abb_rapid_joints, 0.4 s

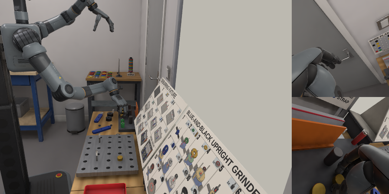R joints 24 16 -40 77 -8 -98 109, 568 -197 857, 0 -1 -100, 34 -94 1, 20, tips 17 29 124, 25 65 125, 6 65 124, -13 40 67. L joints 101 57 -54 96 -100 99 -121, 512 33 1384, 0 0 -100, -100 0 0, 96, tips 17 13 122, 29 -106 123, 6 -107 125, -18 -107 121. Torso joints 778. Base. Camera 159 -1385 1412, 41 85 -32, 91 -42 4
T_ROB_R: MoveAbsJ [23.6,15.6,-40.2,76.8,-8.0,-98.1,109.1], vmax, fine, tool0;
T_ROB_R: g_MoveTo 19.9;
T_ROB_R: Set_thumb [17.0,28.8,123.6];
T_ROB_R: Set_index [25.2,65.1,124.5];
T_ROB_R: Set_middle [5.6,65.3,124.4];
T_ROB_R: Set_ring [-13.1,40.0,66.6];
T_ROB_L: MoveAbsJ [100.9,57.0,-53.7,96.2,-100.3,98.9,-120.8], vmax, fine, tool0;
T_ROB_L: g_MoveTo 96.0;
T_ROB_L: Set_thumb [16.9,12.7,121.9];
T_ROB_L: Set_index [29.1,-106.0,123.5];
T_ROB_L: Set_middle [5.6,-106.9,124.6];
T_ROB_L: Set_ring [-18.0,-107.0,121.0];
Set_torso [778.4];
Set_base [0.0,0.0,0.0];

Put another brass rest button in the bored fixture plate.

T_ROB_R: MoveAbsJ [23.6,15.7,-39.8,78.0,-8.1,-99.2,108.5], vmax, fine, tool0;
T_ROB_R: g_MoveTo 0.7;
T_ROB_R: Set_thumb [18.1,46.2,118.3];
T_ROB_R: Set_index [24.2,57.4,122.3];
T_ROB_R: Set_middle [5.6,57.3,121.0];
T_ROB_R: Set_ring [-13.1,40.1,61.6];
T_ROB_L: MoveAbsJ [100.9,56.9,-53.7,96.3,-100.3,98.9,-120.7], vmax, fine, tool0;
Set_base [0.1,0.0,0.0];
